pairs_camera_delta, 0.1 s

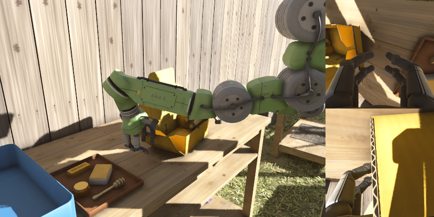R 128 72 1185, -61 60 53, -52 20 -83, 3, tips 18 -11 144, 18 8 142, -18 9 144, -18 -10 142. L -64 123 854, 22 74 63, -48 65 -59, 26, tips 18 21 146, 18 -21 146, -18 -21 146, -18 21 146. Base. Camera 480, 0 -95 -32

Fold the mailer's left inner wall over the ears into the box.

R: position x=+0 y=+5 z=+1 rotation rx=-0.3 ry=+0.1 rz=-0.1 grip=-3 thumb thumb_x=+0 thumb_y=+21 thumb_z=-11 index index_x=+0 index_y=-25 index_z=-16 middle middle_x=+0 middle_y=-28 middle_z=-17 ring ring_x=+0 ring_y=+22 ring_z=-12 | L: position x=+11 y=-18 z=+15 grip=+1 thumb thumb_x=+0 thumb_y=+0 thumb_z=+0 index index_x=+0 index_y=+0 index_z=+0 middle middle_x=+0 middle_y=-1 middle_z=+0 ring ring_x=+0 ring_y=+0 ring_z=-1 | base forward=+0 left=+0 turn_left=+0.0
